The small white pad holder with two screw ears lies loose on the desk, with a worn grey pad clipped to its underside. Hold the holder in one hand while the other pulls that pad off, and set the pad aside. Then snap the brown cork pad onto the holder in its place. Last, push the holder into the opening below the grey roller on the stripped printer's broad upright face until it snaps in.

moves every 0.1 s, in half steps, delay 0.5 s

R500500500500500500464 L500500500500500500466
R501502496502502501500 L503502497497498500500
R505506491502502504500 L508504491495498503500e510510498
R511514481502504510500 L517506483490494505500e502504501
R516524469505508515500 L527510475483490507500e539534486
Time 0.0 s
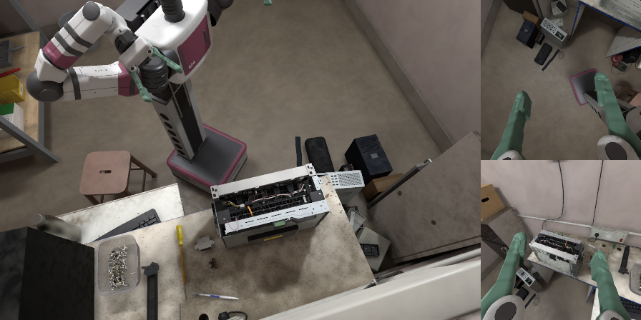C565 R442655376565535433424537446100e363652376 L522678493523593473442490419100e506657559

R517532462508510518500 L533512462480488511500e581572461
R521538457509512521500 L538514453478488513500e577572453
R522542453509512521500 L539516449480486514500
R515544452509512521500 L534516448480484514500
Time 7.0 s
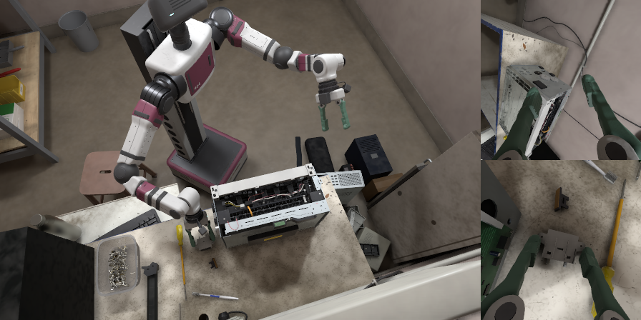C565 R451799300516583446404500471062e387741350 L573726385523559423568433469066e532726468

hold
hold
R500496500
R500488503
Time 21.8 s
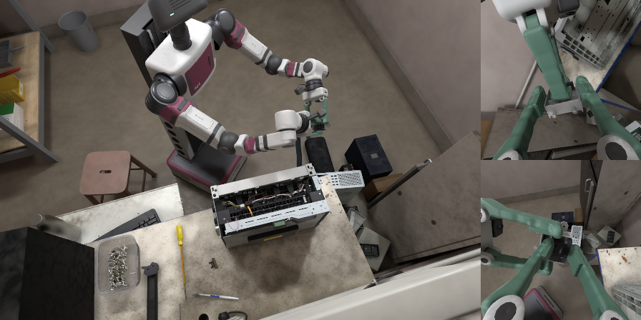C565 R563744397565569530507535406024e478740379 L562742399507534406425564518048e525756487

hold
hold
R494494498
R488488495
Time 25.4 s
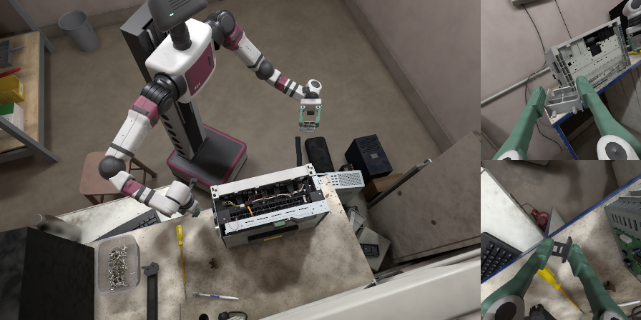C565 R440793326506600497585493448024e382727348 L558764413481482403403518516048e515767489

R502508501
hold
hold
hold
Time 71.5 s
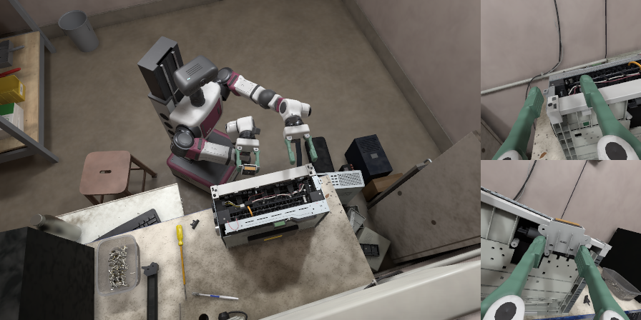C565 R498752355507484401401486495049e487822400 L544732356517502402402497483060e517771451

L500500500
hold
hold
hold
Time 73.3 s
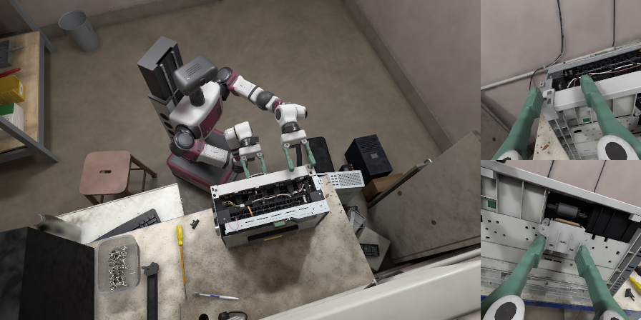C565 R505765354524496403403500476049e484828397 L544738353523507403403502477060e516772450

R509500478504496501500 L504524493
R509500475507496501500 L504526493
R509502478507498501500 L502528491
R508502483
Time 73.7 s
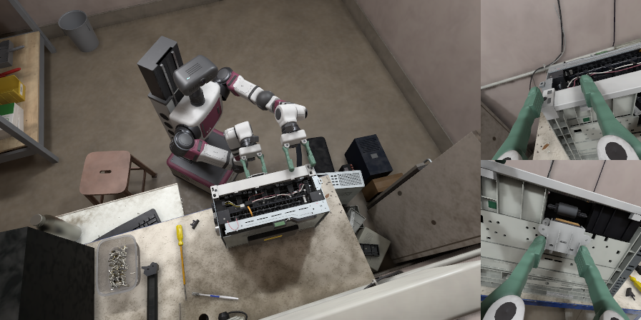C565 R505765355523497403403500476049e484828397 L544738353523507403403502477060e516772450

R506502484 L502530491
R505504488
R504506490 L502530491506502511497
R504508493 L502530491506502511509
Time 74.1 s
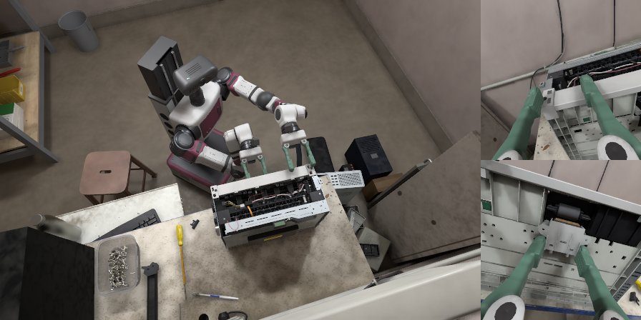C565 R506764351525500403403501475049e484825389 L544738353523506403403503477061e516773450

R504508493
R504506490 L504530490508500510500
R504506490
R505506488
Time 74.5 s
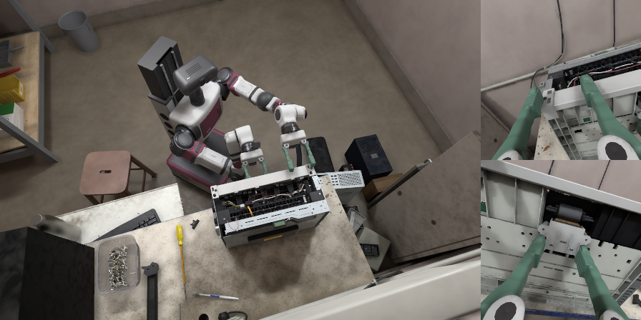C565 R507764348525501403403501475049e483823384 L544738353523505403403504477061e517774450

L504530490
hold
hold
hold
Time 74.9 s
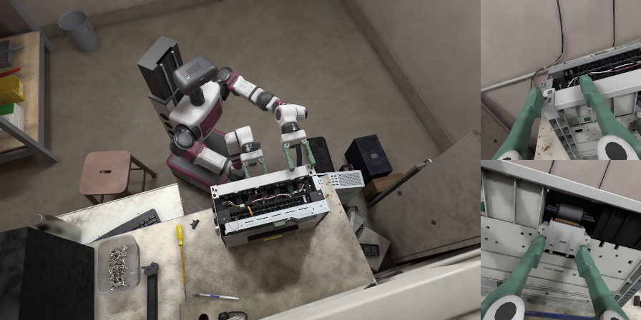C565 R507765348526500403403501474049e482824383 L544738353523505403403504477059e517774450

R504506493
R503508497
hold
R503510494
R504510493
R504510490
R504510490
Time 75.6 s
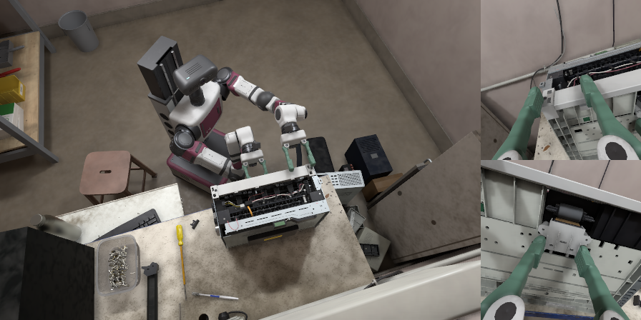C565 R507765348525500403403501475049e482823383 L544738353523505403403504477060e516774450

R504510490
hold
hold
R503504494501500501500
hold
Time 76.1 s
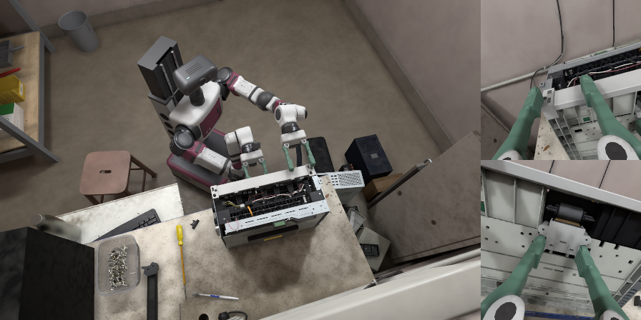C565 R507765348526500403403501474049e482824383 L544738353523505403403504477060e516774450

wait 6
R503504494500500500510
R504506493501500501505
R504508490503498500500
R504510490
hold
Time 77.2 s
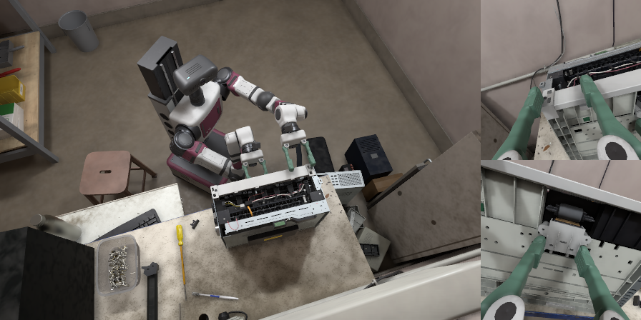C565 R507765348525500403403501475049e482824383 L544738353523505403403504477060e516774450

hold
hold
hold
R507506490
L504530490
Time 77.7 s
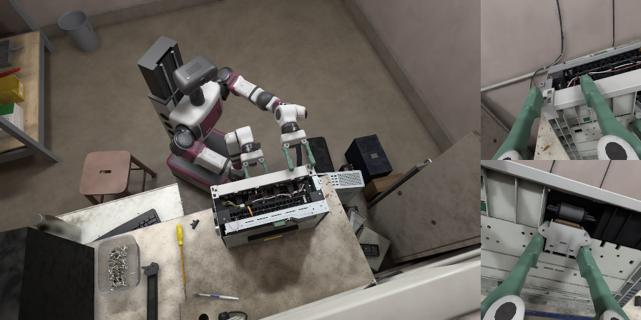C565 R507765348526500403403501474056e482824382 L543738353523505403403504477060e516773450

hold
R507506490501498501500
hold
hold
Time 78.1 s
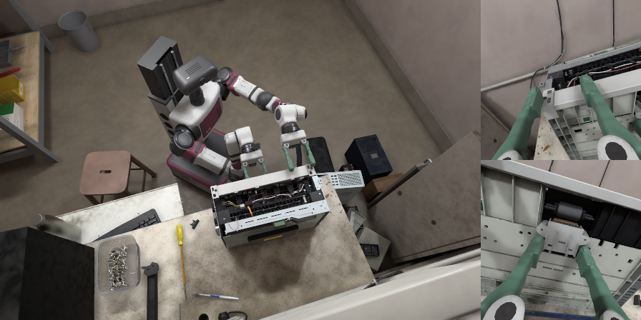C565 R506765348525500403403501475054e482824382 L543738353523505403403504477060e516774450

R506506497503500503500
R503504506504504504500
R500496508504504504500
R502488504 L504532490
R503490497
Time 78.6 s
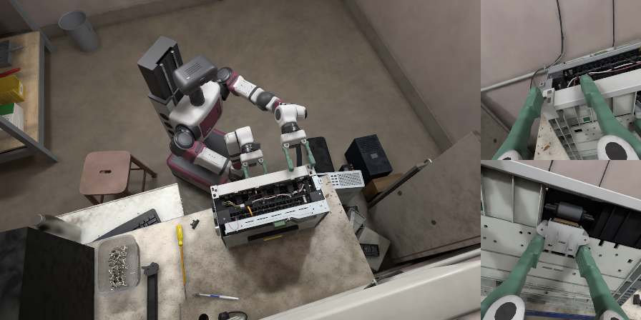C565 R506765348525501403403501475054e482824383 L543738353523505403403504477060e516774450

hold
R504502493
R504504490
R504504490
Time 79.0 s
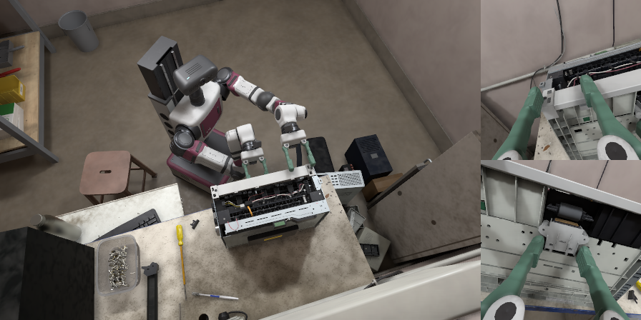C565 R506764349523504403403499477054e484822386 L543738353523505403403504477060e517774450

hold
R504504493
hold
hold
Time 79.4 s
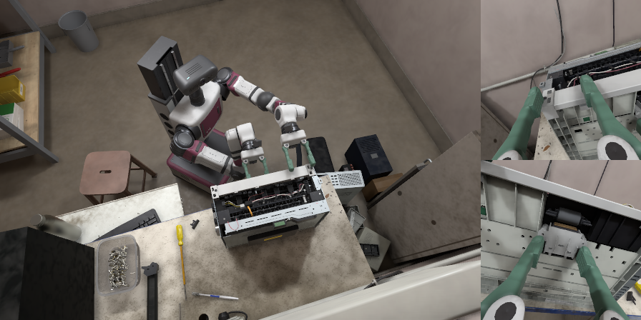C565 R507763349523504403403499477054e484820385 L543738353523505403403504477060e517774450

R504502493
R505500491
R505500491
R505502491
R505502488
hold
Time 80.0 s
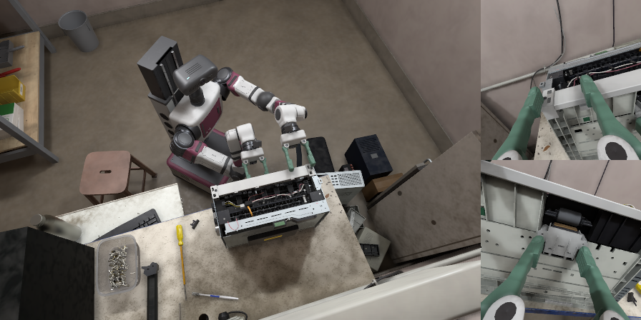C565 R507763349523504403403499477054e484820384 L543738353523505403403504477060e517774450

R505502488
R505502486
hold
R506502484
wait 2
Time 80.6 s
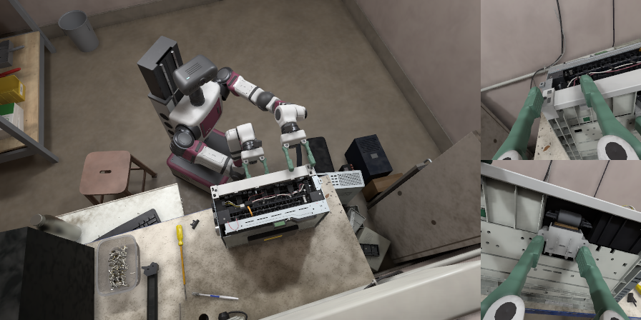C565 R507762348523504403403499477054e484819383 L543738353523505403403504477060e517774450

hold
R501502499500500500512 L504532490508500510505
R498500509 L504530490
R498502511 L505524491
R500502508 L505516491
R500504508 L507502490
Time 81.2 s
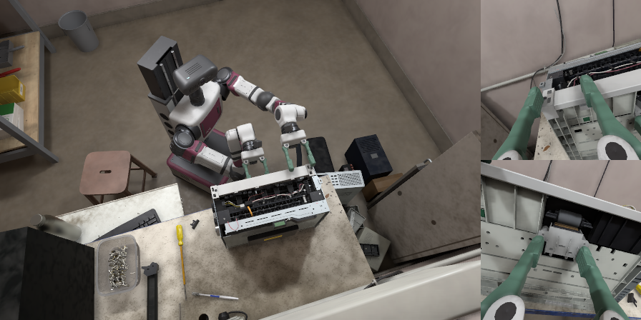C565 R507762348523504403403499477054e484819383 L543738353523505403403504477060e516774450

R499500516 L510482492
R496484531499498499500 L503456503497500503500
R491466546497494494500 L494434519494500500500
R493452547493492493500 L489426530493500499500
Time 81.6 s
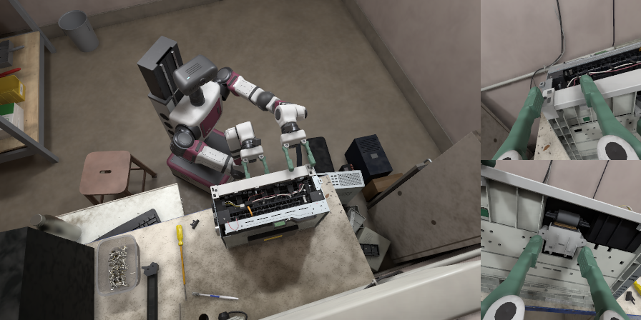C565 R506762350523504403403500477063e485819386 L543738353523506403403503477061e516773450

R498450538491494492500 L492426533491500498500
R501462523493496493500 L494444524493500496500
R501476511494496497500 L494464516
R500488506 L497484506
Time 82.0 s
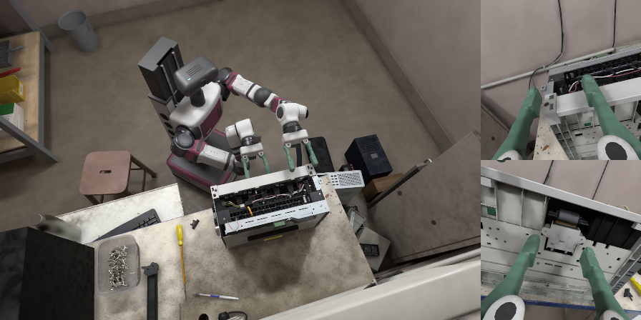C565 R506761354524504403403500476066e487819393 L544734352523508403403501477065e512764450

hold
hold
hold
hold
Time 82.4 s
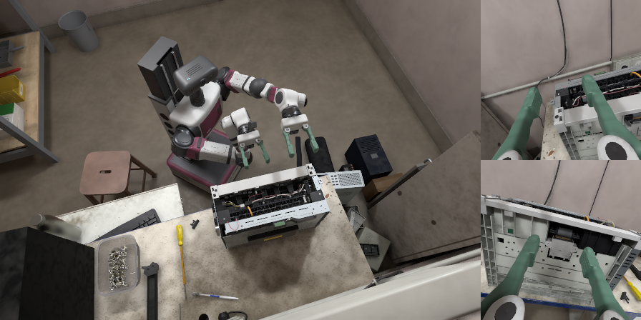C565 R505751363529497404404504471066e490813399 L542719359523502403403501478065e508754454

hold
hold
hold
hold
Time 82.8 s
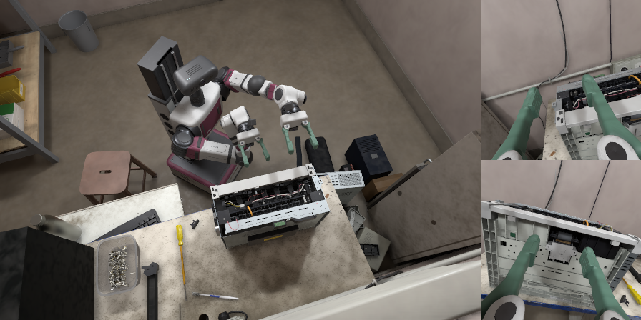C565 R505749364530496405405503470066e490811399 L542717360523502403403502477065e506751454

hold
hold
hold
hold
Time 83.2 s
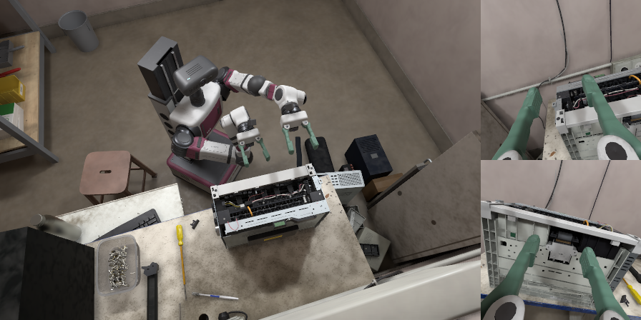C565 R505749364530496405405503470066e490812399 L542717360523502403403502477065e506752454

hold
hold
hold
hold
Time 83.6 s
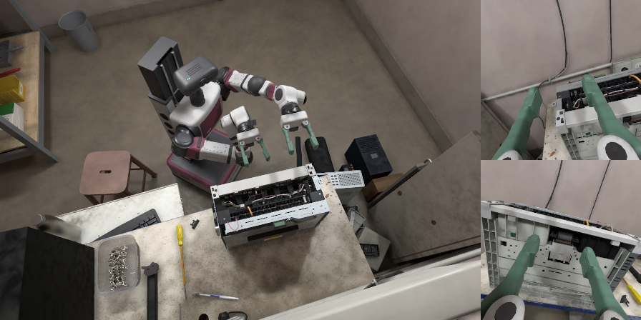C565 R505749364530496405405503470066e490812399 L542717360523502403403502477065e506752454

done
